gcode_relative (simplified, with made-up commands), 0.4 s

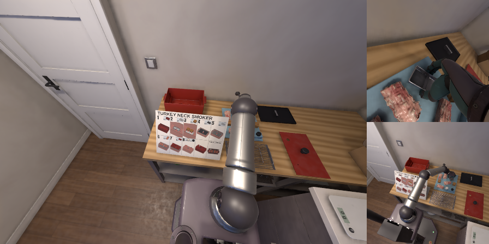R 739 -254 27, 0 0 -100, 44 -90 0, 49, tips 15 14 124, 24 78 125, 6 78 125, -10 41 57, -22 41 52. Base. Camera 18 163 791, 60 8 -80, 13 -99 0

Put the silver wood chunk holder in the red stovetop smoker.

G91 G1 X-0.5 Y3.2 Z17.7 A0.0 B0.0 C0.0 S33.6
M100 (thumb) -0.5 1.0 0.0
M100 (ring) -0.8 1.5 -1.0
M100 (little) -0.7 1.6 -1.6
